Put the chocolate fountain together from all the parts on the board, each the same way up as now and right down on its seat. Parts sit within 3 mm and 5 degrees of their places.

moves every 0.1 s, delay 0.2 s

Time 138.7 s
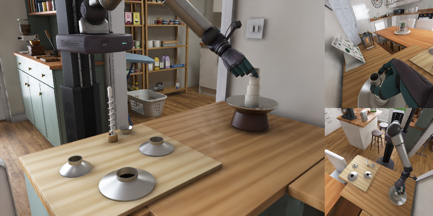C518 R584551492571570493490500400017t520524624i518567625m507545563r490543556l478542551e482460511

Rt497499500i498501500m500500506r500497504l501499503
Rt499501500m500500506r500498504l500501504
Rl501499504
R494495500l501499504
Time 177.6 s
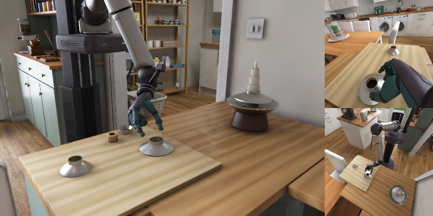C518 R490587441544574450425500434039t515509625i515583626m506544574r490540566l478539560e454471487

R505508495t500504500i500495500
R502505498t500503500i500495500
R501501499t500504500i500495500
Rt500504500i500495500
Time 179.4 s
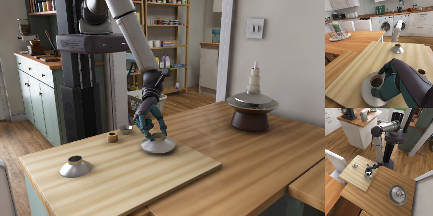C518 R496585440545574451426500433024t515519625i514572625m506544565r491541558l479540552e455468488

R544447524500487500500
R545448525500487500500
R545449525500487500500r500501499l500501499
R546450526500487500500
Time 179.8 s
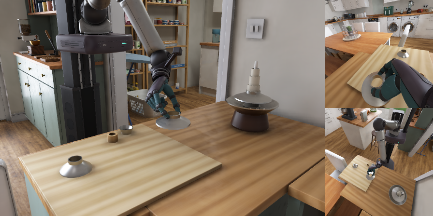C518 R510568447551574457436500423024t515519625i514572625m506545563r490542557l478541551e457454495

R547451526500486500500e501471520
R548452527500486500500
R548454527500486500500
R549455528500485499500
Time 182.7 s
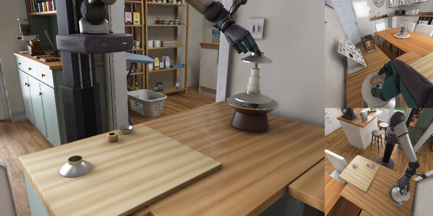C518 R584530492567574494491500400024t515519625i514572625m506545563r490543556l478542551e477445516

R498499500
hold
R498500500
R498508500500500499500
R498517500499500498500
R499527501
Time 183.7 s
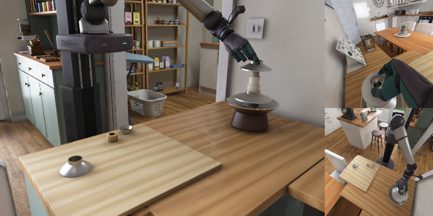C518 R584540492568573494491499400024t515519625i514572625m506545563r490543556l478542551e480451515

R498514501
R498508500
hold
hold
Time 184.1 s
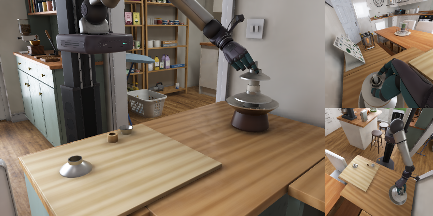C518 R584546493568573494492499400024t515519625i514572625m506545563r490543556l478542551e482454515

hold
R498501499
R498504499
R498506500
R498507500
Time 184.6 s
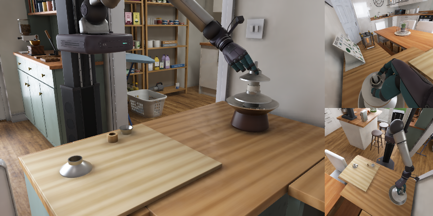C518 R584547492568573494491499400024t515519625i514572625m506545563r490543556l478542551e482455515

R498508500
R498511500499500500500
R498513500498500500500t499522495
R498514501
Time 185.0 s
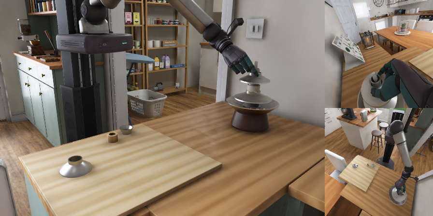C518 R584549492568573493491499400024t516519625i515572625m506545563r490543556l478542551e483456515

R498512500
hold
hold
hold
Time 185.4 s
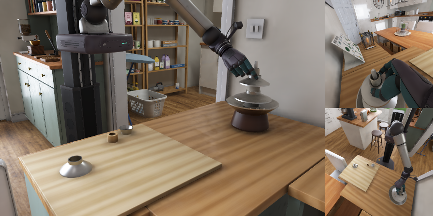C518 R584551492568572492491497400025t516519625i515572625m506545563r490543556l478542551e484458515

R497509500
R497513500e503511497
R498516500e504513497
R498518501t497523495e504514497
R498519501
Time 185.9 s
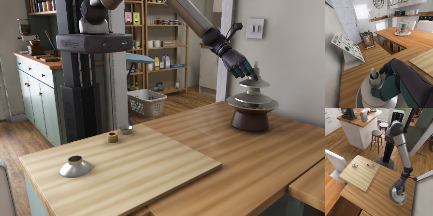C518 R584553492569572492491497400025t517519625i515572625m506545563r490543556l478542551e485460514

R498519501
Rt495523494
R498511501
Rt499523495
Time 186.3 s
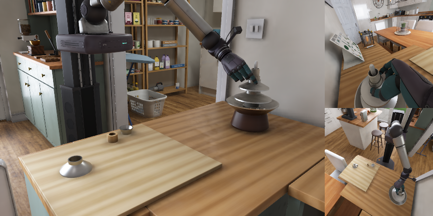C518 R584556492569572492491497400025t517518625i515571625m506545563r490543556l478542551e485462514

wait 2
R499507501t499512498i501489498
R499504500t499500500i499500500
R500501500t499498500i499502500
R500499500t499496500i499504500
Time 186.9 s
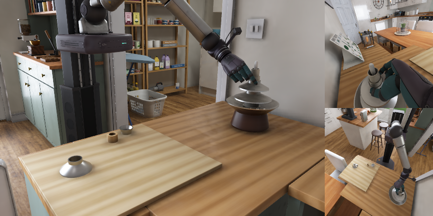C518 R584557492569572492491497400025t519518625i516572626m506545563r490543556l478542551e486462514

Rt499493500i500509500m500499503r500499502l500499501
Rt497493500i500510500m500499507r500500504l501497503
R498497501t497496500i500506500m500498507r500499504l500499504
Rt498501500i500501500m500500506l500499503
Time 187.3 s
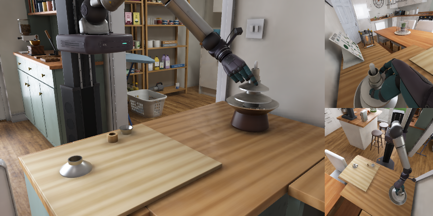C518 R584557492568573492491497400035t518512625i515579626m506544564r490543557l478541551e485462514

Rm500500505r500497504l500499506
Rr500498504
R494495499r500499505l501500504
R485486499m500500501r500500502
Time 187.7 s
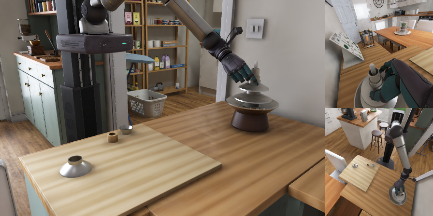C518 R584556492568573492491498400037t515511625i515582626m506543573r490540562l478539557e485462514

R473481495500502501500t500502500i500498500r500500501
R461482489500506502500t500509499i500491499m500500499r500500499l500500499
R451490482501510502500t500503500i500496500m500501500r500500501l500500499
R444499475501513503500t500499500i500501500m500500501l500499500
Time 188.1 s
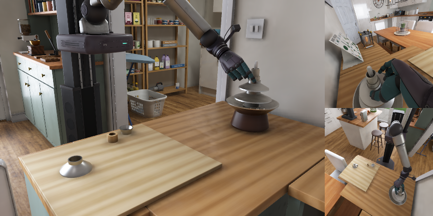C518 R579552492568573491490497401035t515512625i515581626m506543574r490540565l479539560e481455513

R440506471501514503500m500500501l500500501
R437510469501514504500
R437512468501514504500
R437514467501514503500e479497484
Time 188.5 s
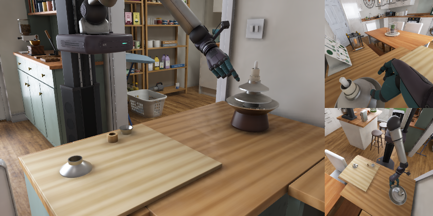C518 R561552483563575483476498403033t515514625i515579625m506544574r490540566l479539560e474450510

R438514467501515503500e479499483
R437515467501515502500
R438515468502515502500
R438515468501514502500
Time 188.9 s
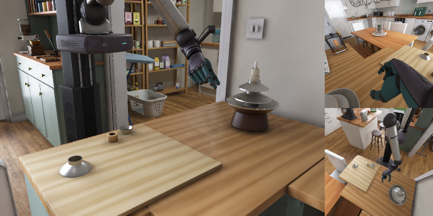C518 R540557472557578474461498408033t515513625i515580625m506544574r490540566l478539560e467448504

R438514467501514501500
R437514468501514501500
R437514468501515500500
R437514468500515500500
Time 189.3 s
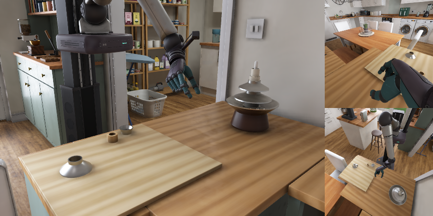C518 R519562461551579466446499416033t515513625i515580625m506544574r490540566l478539560e460448500

R438514468500515500500e476507484
R438514468500515500500e475508484
R437514468499514499500e474509484
R437514469499514499500e474510485
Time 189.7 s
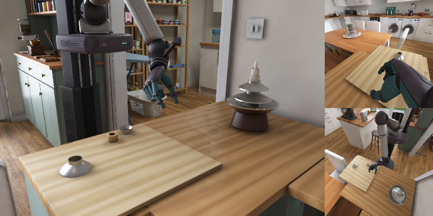C518 R498567449544579458433499426033t515513625i515580625m506544574r490540566l478539560e452450495

R437513469499514499500
R438513469498515499500
R437513469498515498500
R438514469498515498500
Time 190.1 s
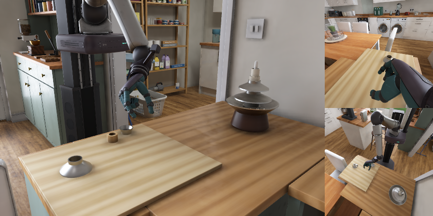C518 R477572438538578451421499438033t515513625i515580625m506544574r490540566l478539560e443453490

R438514469497514498500
R439515468497514498500
R442516469497514498500e475521488
R449517470497513499500e478524488
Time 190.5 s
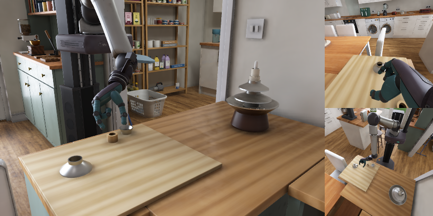C518 R456577427531576443412500452033t515513625i515580625m506544574r490540566l478539560e435458486

R458516475497511499500
R469513481498508499500
R481509488499506499500
R490504495499503500500
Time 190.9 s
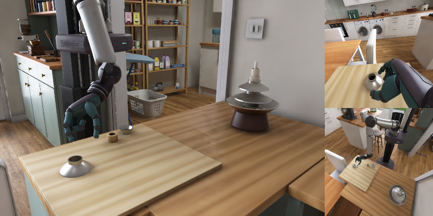C518 R439582417523574437406500465033t515513625i515580625m506544574r490540566l478539560e428465482

hold
hold
hold
R500499501
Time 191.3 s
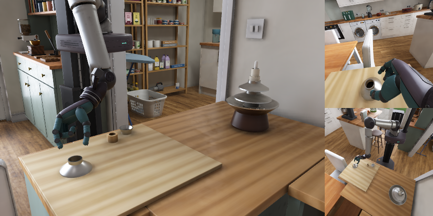C518 R436584415521573435405500469033t515513625i515580625m506544574r490540566l478539560e428467482

hold
R501499501
R502499502
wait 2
R500499502
hold
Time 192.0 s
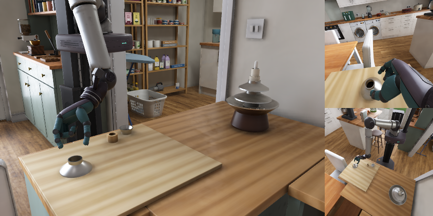C518 R436584415521573435405500469033t515513625i515580625m506544574r490540566l478539560e428467482

hold
R501505496
R503511490
R504516486
R504517485t500506500i500495500
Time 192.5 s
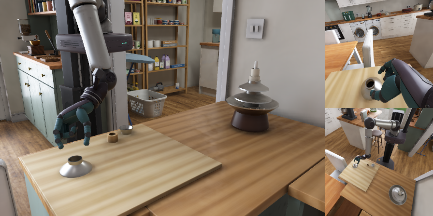C518 R437585414521573435405500469033t515513625i515580625m506544574r490540566l478539560e428469481

R504515487
R503512490t500506500i500495500
R502508494t500505500i500495500
R501504496t500504500i500495500
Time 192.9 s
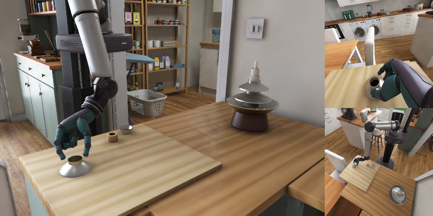C518 R438591409521573435405500469026t515519625i515575625m506544574r490540566l478539560e430475480

Rt500504500i500495500
Rt499505500i499495500
Rt500504499i500497499
Rt500511497i501489497m500500498r500500498l501500498
